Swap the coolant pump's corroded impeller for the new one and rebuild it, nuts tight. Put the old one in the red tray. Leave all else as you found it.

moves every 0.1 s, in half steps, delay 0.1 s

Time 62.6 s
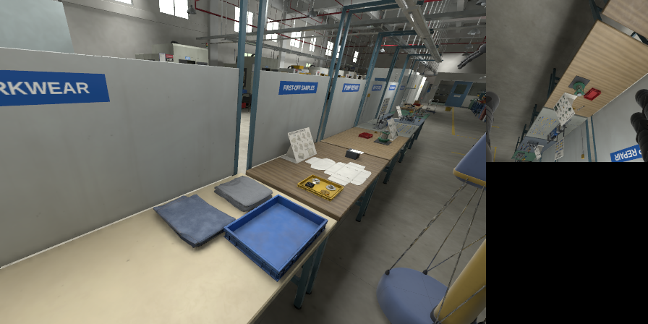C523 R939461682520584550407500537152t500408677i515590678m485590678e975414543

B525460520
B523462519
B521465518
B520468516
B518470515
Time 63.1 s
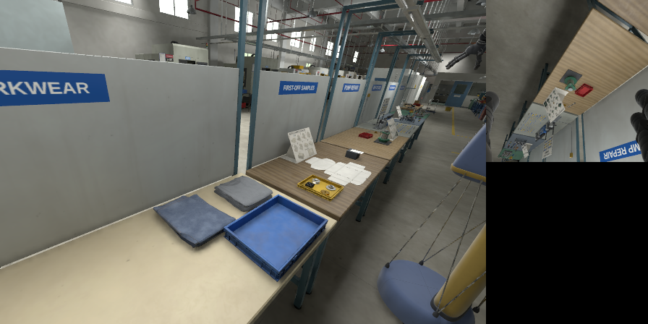C523 R938461706517584552405500531152t500408677i515590678m485590678e985414572

B516473514
B515476512
B513479510
B510483509
B508486507
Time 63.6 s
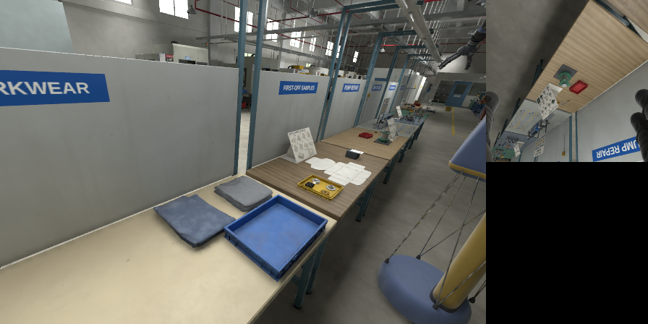C523 R937461722514584552404500526152t500408677i515590678m485590678e990414591

B506490505
B504493503
hold
hold
hold
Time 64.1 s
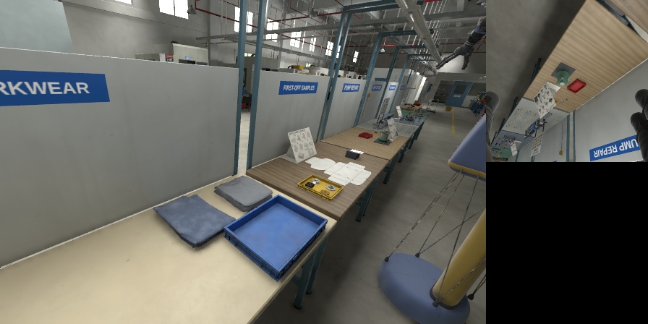C523 R937461727514584552403500525152t500408677i515590678m485590678e991414597

hold
hold
hold
hold
B499498501
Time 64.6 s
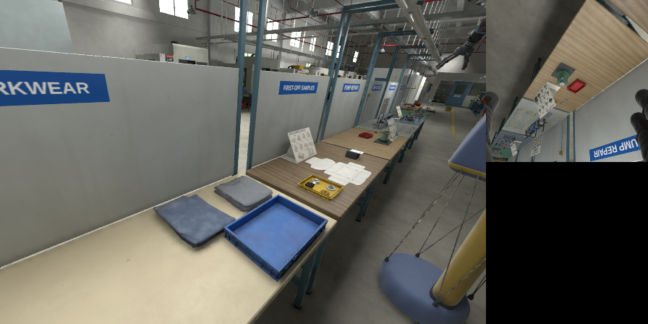C523 R937461727514584552403500525152t500408677i515590678m485590678e992414598

B497494503
B495491506
B493488508
B492485509
B490482511
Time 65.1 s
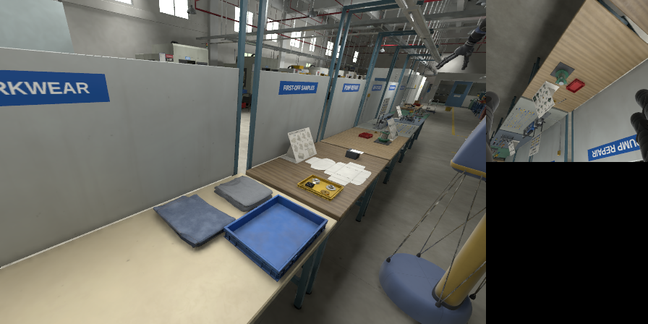C523 R938461728513584553403500523152t500408677i515590678m485590678e995414599

B488479514
B487476516
B485473517
B484470518
B482467520
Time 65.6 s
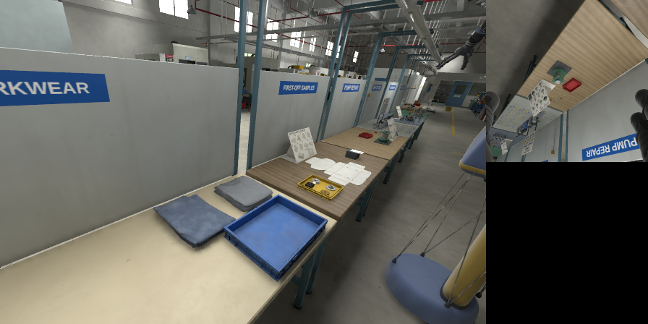C523 R941461731510584553402500518152t500408677i515590678m485590678e999414606

B481464522
B480462524
B479460525
B477458526
B476456527
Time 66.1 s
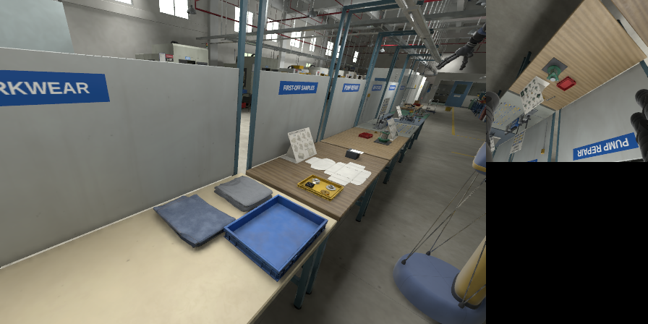C523 R945461737505584554400500510152t500408677i515590678m485590678e999414617

B476455528
B475453529
B474452530
B474450531
B474449531
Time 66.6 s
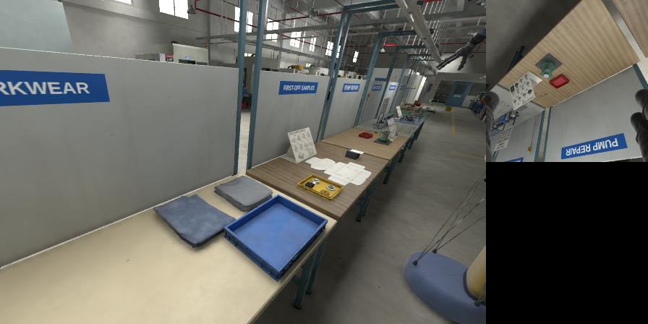C523 R950461745500584554400500499152t500408677i515590678m485590678e999414633

B473448532
B472448532
B472448532
B472448533
B473448533
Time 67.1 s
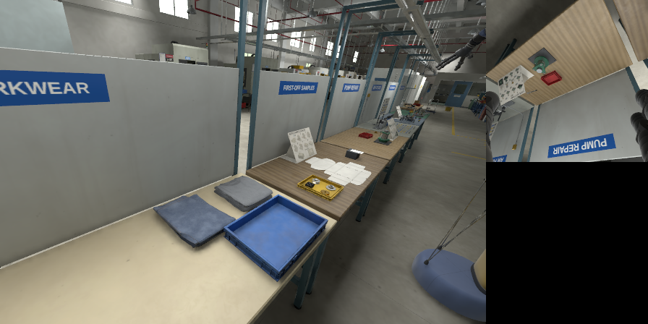C523 R955461754493584554401500487152t500408677i515590678m485590678e999414652

B473448532
B473449531
B473450531
B474451531
B474451530
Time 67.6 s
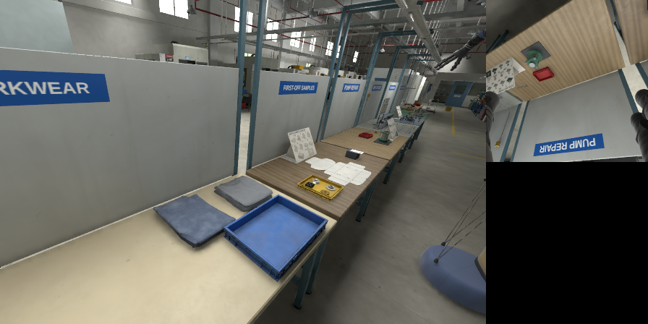C523 R958461763487584553403500476152t500408677i515590678m485590678e999414674

B475453529
B476455528
B477456527
B478458526
B479461525
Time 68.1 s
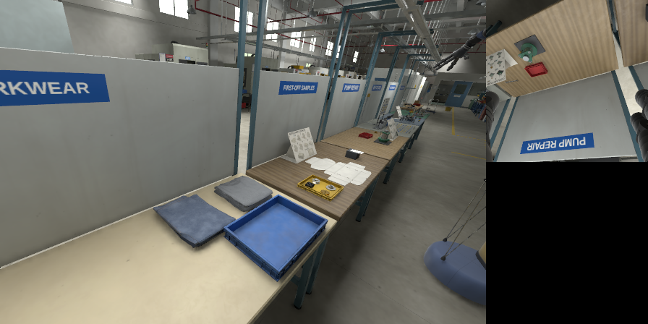C523 R960461772482584551406500466152t500408677i515590678m485590678e999414694

B480463523
B481465522
B482467520
B484470518
B486473517
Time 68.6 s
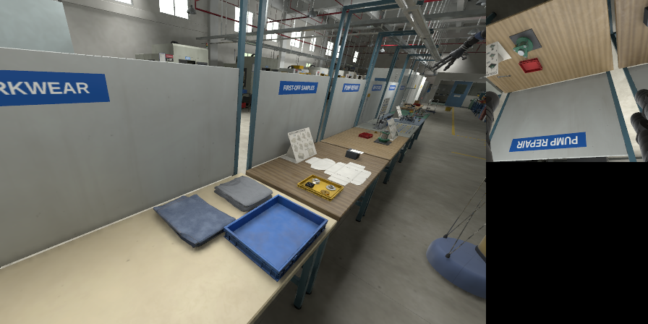C523 R961461779478584549409500459152t500408677i515590678m485590678e999414711

B487477515
B488479513
B490482511
B492485509
B494489507
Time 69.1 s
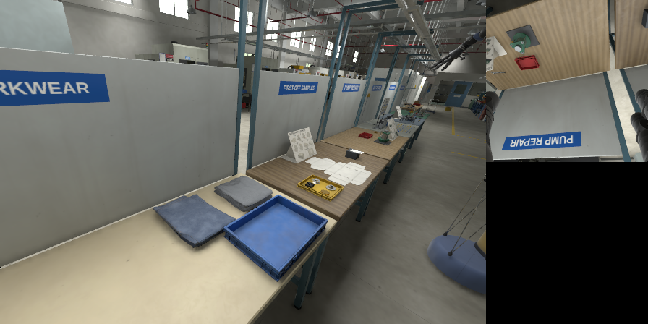C523 R961461783475584548411500454152t500408677i515590678m485590678e999414722

B496492505
B497495503
hold
B499498502
B498495504
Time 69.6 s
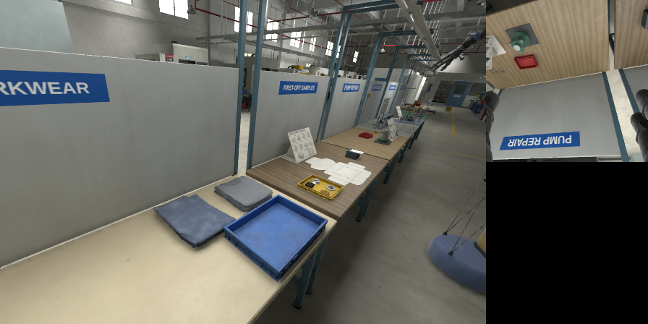C523 R961461784474584548412500453152t500408677i515590678m485590678e999414726

B495492506
B494489507
B492486509
B490482512
B489479515
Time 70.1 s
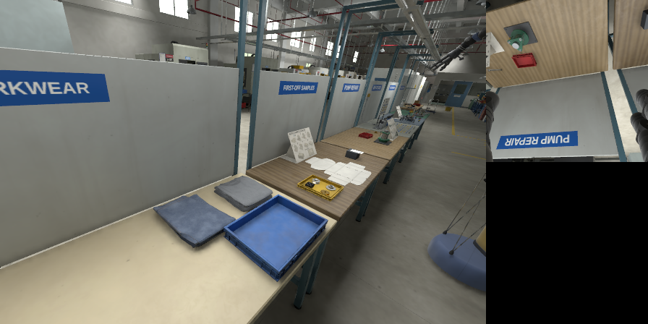C523 R961461787473584547413500450152t500408677i515590678m485590678e999414733

B487476516
B486474518
B484471520
B483468521
B481465523
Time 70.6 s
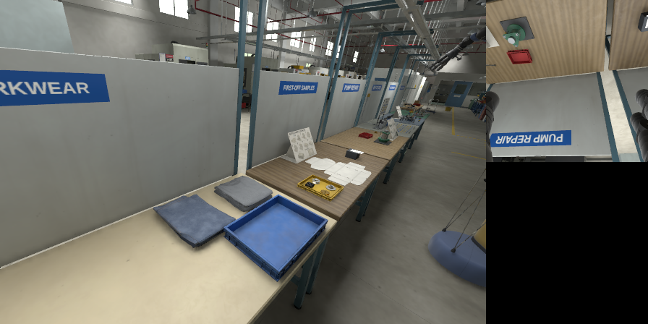C523 R960461791470584545416500445152t500408677i515590678m485590678e999414743

B480463525
B479460526
B478458527
B478457529
B477455531
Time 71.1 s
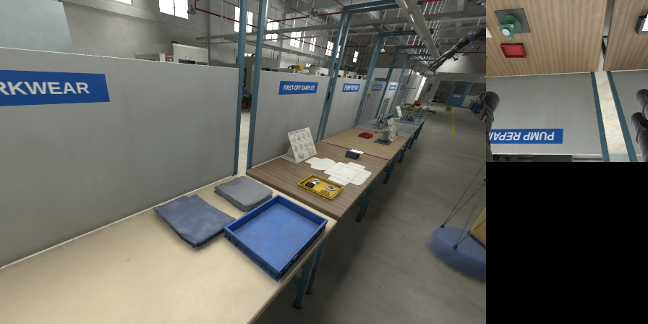C523 R958461798466584542422500438152t500408677i515590678m485590678e999414762

B476453531
B475452532
B474451532
B473450533
B473449534
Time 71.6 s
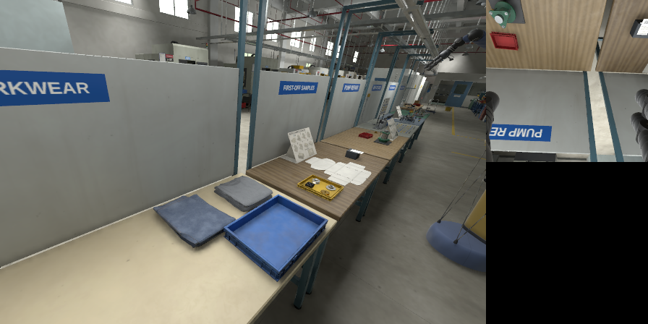C523 R955461806462584538430500429152t500408677i515590678m485590678e999414786

B474449534
B474448534
B473448534
B473448535
B474449534
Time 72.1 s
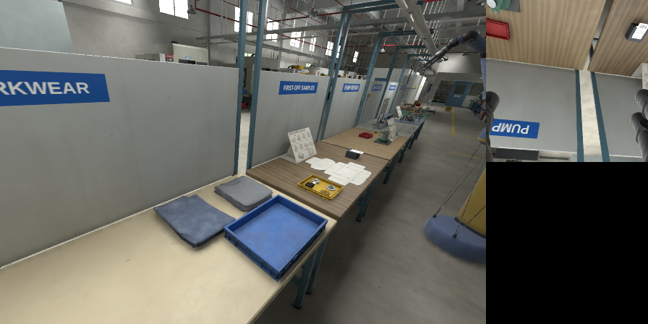C523 R950461814457584533439500421152t500408677i515590678m485590678e999414811

B474450533
B474450533
B474451533
B475452532
B476454531
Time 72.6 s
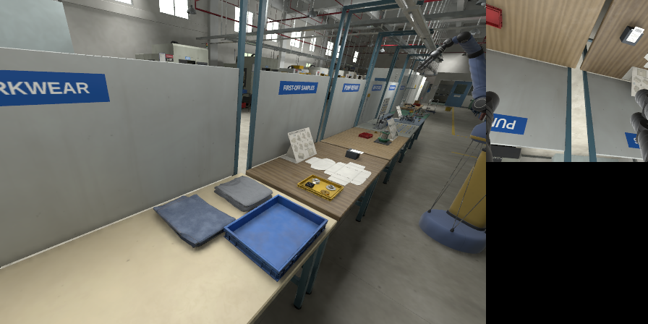C523 R945461822453584528449500414152t500408677i515590678m485590678e999414836

B477455530
B477457529
B478459527
B479461526
B481463525
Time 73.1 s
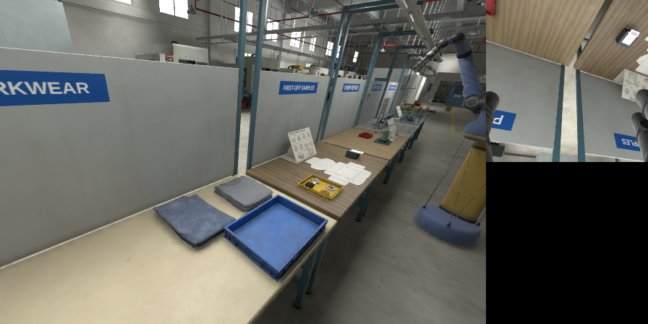C523 R939461827451584523458500409152t500408677i515590678m485590678e999414857

B482466523
B483468521
B484471519
B486474518
B488477516
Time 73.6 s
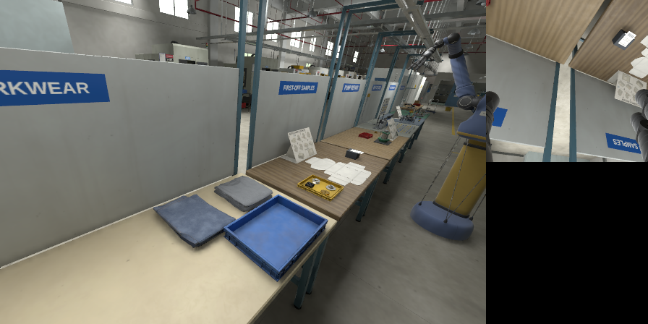C523 R935461831449584519466500406152t500408677i515590678m485590678e999414872

B489479514
B490482511
B492486509
B494489507
B496492506
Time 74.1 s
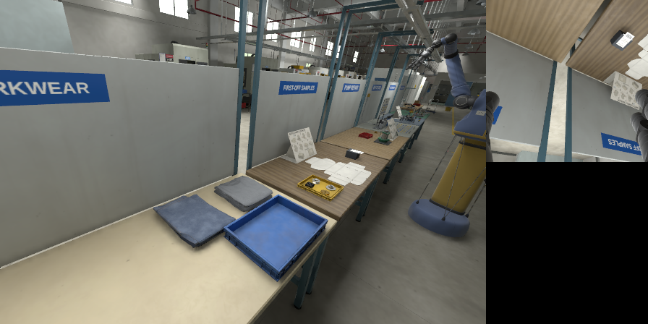C523 R932461834448584516470500405152t500408677i515590678m485590678e999414881

hold
hold
hold
hold
hold
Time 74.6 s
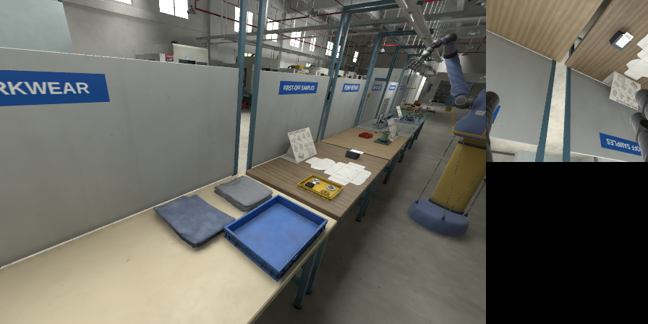C523 R932461833448584516471500404152t500408677i515590678m485590678e999414882

hold
hold
hold
hold
hold
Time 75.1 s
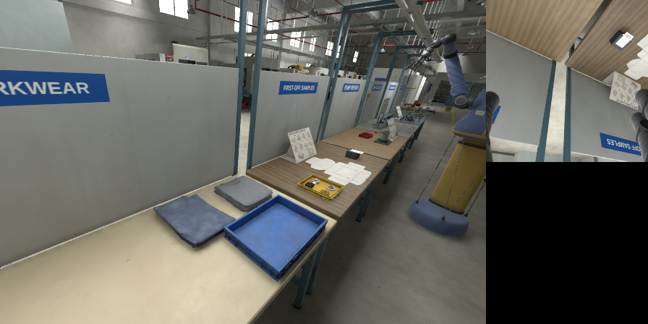C523 R932461834448584516471500404152t500408677i515590678m485590678e999414883

hold
hold
R504504500e495512507
R504518500e495524505
R504534500e495540505
R504544498e495550509
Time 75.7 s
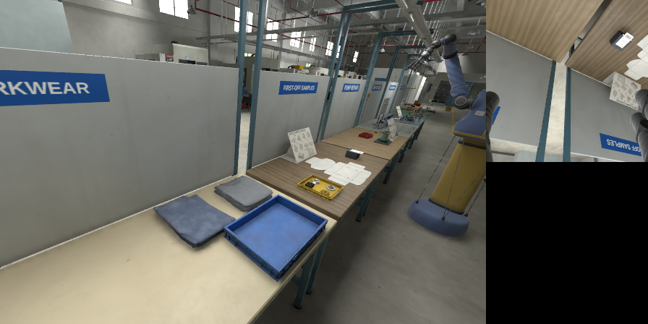C523 R932463834448584516471500404152t500408677i515590678m485590678e999416883

R506550497e493552511
R506546497e495548509
R506540499e497546506
R506538499e497546504
R506538497e495548505
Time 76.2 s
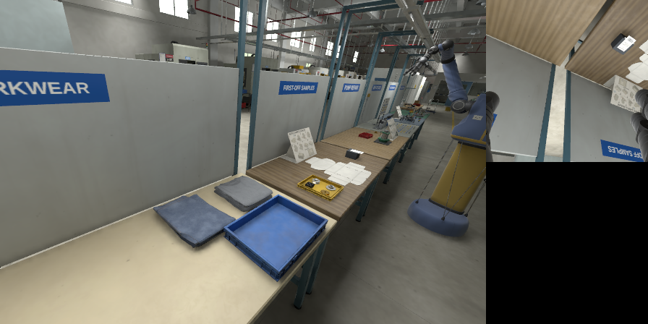C523 R932476834448584516471500404152t500408677i515590678m485590678e999427883

R504538498e495548505
R504532500e496544500
R504518500e498532498
hold
hold
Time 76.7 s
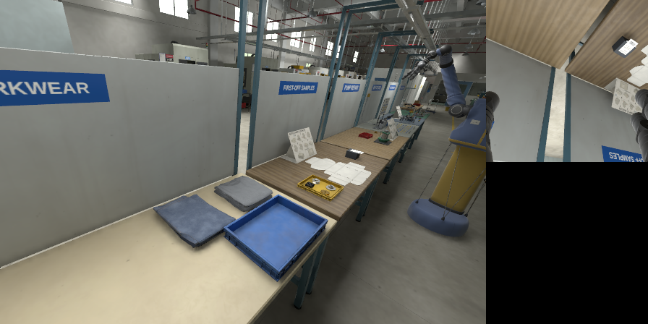C523 R932485834448584516471500404152t500408677i515590678m485590678e999437883

hold
hold
hold
hold
hold
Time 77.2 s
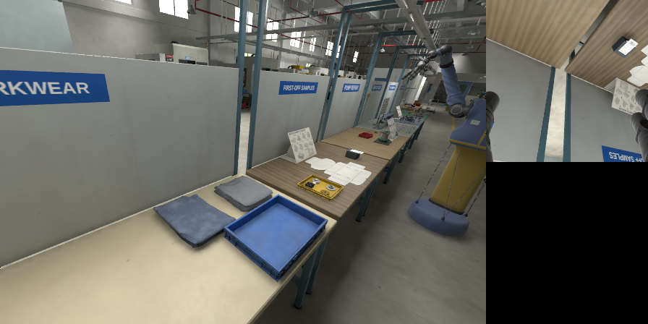C523 R932485834448584516471500404152t500408677i515590678m485590678e999438882

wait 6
R506498501t500501500i500499500m500499500
R513512510502496498500t500509500i500491500m500491500
R523528525505490493500t500512500i500488500m500488500
R536550544509482491500t500511499i500489499m500489499
R545566557511476489500t500508499i500490499m500490499
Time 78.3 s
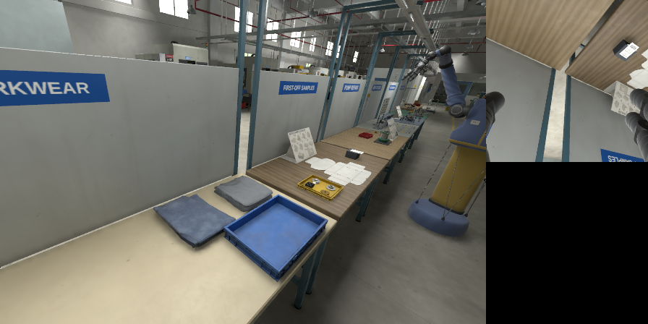C523 R934488836449585516474502404142t500417677i515581679m485581679e999439885

R555580568510474485500t500506500i500489500m500489500
R559586573512470482500t500506500i500488500m500488500e549536557
R559590575514468482500t500506500i500488500m500488500e558534549
R561590575512468482500t500507500i500488500m500488500e547546559
R561592575510470483500t500508500i500488500m500488500
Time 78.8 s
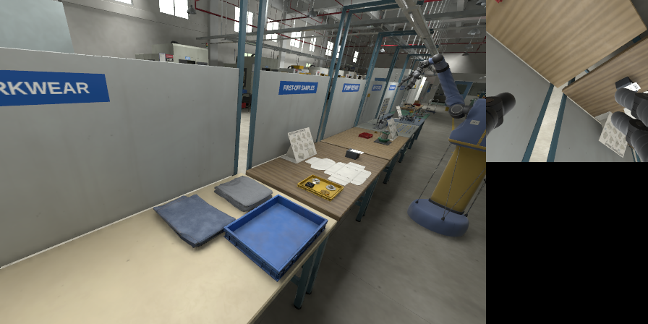C523 R946509854457589513500514401113t500428677i515564678m485564678e999449902

R558592580510470483500t500509500i500488500m500488500
R558592580510468483500t500509500i500495500m500495500
R557590576510466483500t500509500i500495500m500495500e553538536
R559590573510468485500t500510500e564518514
R563588575510468485500t500510500i500497500m500497500e558524517
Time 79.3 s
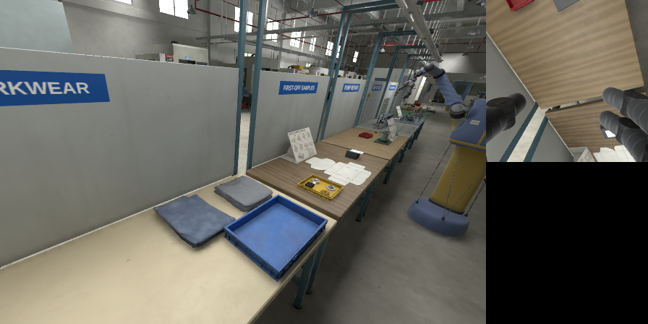C523 R961535875467594508532519407087t500441677i515550678m485550678e999464917

R561590575508468485500t500501500i500496500m500496500e546542531
R558592580506466485500t500507499i500491499m500491499
R556594580506466485500t500503500i500498500m500498500
R558592578506466485500t500509499i500497500m500497500
R557590576506466485500t500499500i500505500m500505500
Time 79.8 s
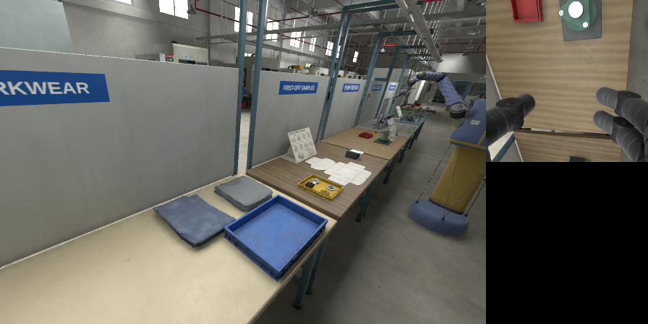C523 R977560896478597505561518423069t500452676i515543678m485543678e999474924

R557588576504466485500i500504500m500504500
R557590576504466485500
R556590576504466485500
R556592578502466486500
R556590576503466488500
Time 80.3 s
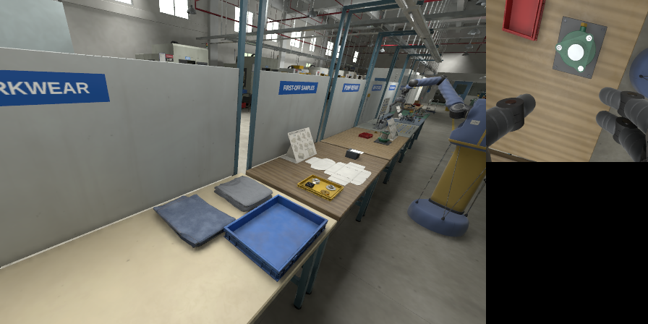C523 R992584916489599502584510447073t500451676i515547678m485547678e999481928

R553584570503468490500e505536522
R548574561501472490500e499536522
R536558548501478492500e490522515
R524540535501484494500e487508508
R512518515e487506506
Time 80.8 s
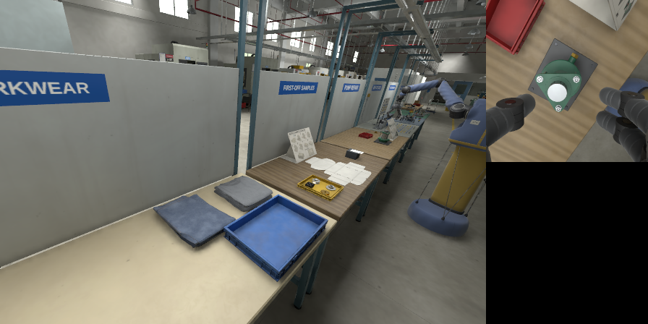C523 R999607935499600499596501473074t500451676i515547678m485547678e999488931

R504504502502498498500
hold
R498496498
R496500498502496500500
R488518497502478502500
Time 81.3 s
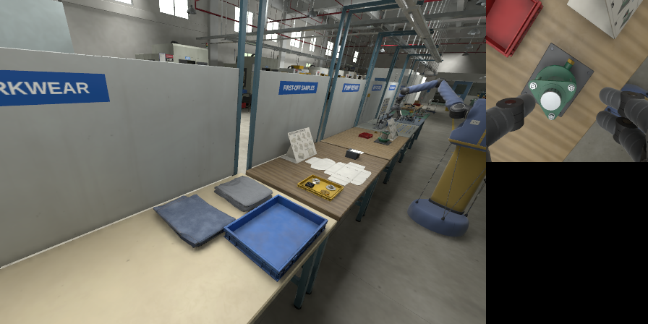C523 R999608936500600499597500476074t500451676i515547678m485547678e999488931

R475540497502456502500
R467556496502440500500
R461566495502430500500e436524522
R461566495502426500500e436526522
R463566496502428500500e436526520
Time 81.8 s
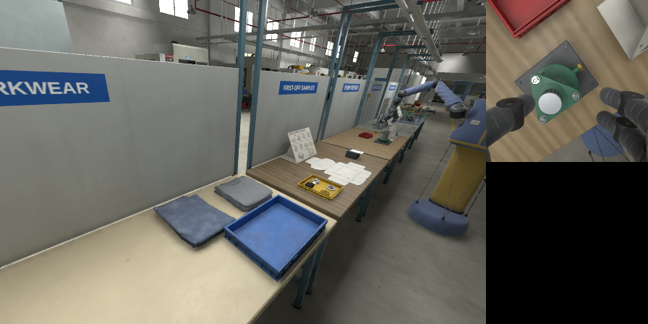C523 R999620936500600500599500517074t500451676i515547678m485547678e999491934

R465558496502436502500
R471550495502444502500
R477538497500456502500
R483528496500466502500
R492514499500482502500
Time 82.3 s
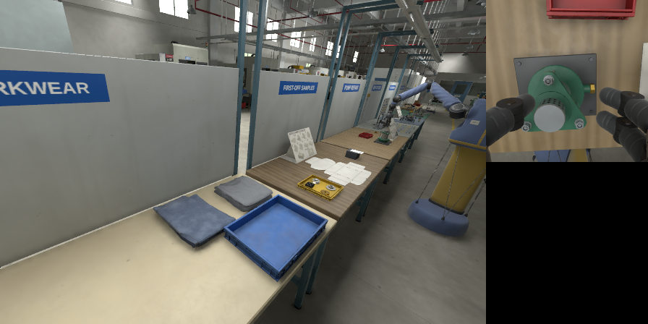C523 R992635936500600500575500566074t500451676i515547678m485547678e999495937

hold
R502498498502500500500
hold
R500498496500500500500
R500500498
